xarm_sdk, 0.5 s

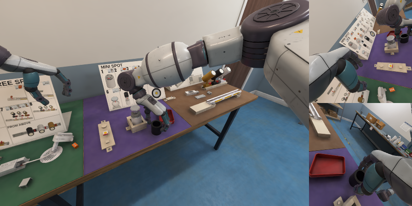R 666 -99 854, -1 -1 -100, -64 -77 1, 61, tips 21 17 153, 33 98 155, 9 98 154. L 725 311 1028, -1 0 -100, -82 57 1, 58, tips 21 -19 153, 33 -97 154, 9 -98 154. Base. Camera 262 -16 1260, 82 -15 -56, -18 -98 0
right.set_servo_cartesian([665.8, -99.2, 854.1, 179.3, 0.3, -40.0])
right.set_gripper_position(435)
right.move_thumb(21.4, 17.2, 153.5)
right.move_index(33.3, 98.5, 154.6)
right.move_middle(9.1, 98.3, 154.4)
left.set_servo_cartesian([724.8, 310.5, 1028.2, 179.7, 0.0, -124.7])
left.set_gripper_position(412)
left.move_thumb(21.2, -19.2, 152.8)
left.move_index(33.3, -97.0, 154.3)
left.move_middle(8.9, -97.6, 154.5)
base.move(0.0, 0.0, 0.0)

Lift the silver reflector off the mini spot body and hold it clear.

right.set_servo_cartesian([670.2, -91.9, 931.1, 179.5, 0.2, -55.8])
right.set_gripper_position(433)
right.move_thumb(21.5, 17.2, 153.5)
right.move_index(33.2, 98.3, 154.6)
right.move_middle(9.0, 98.7, 154.4)
left.set_servo_cartesian([724.6, 310.6, 1028.4, 179.7, 0.0, -124.7])
left.set_gripper_position(417)
left.move_thumb(20.7, -18.6, 153.1)
left.move_index(33.8, -97.8, 154.9)
left.move_middle(8.8, -97.8, 154.5)
base.move(0.1, -0.1, 0.0)
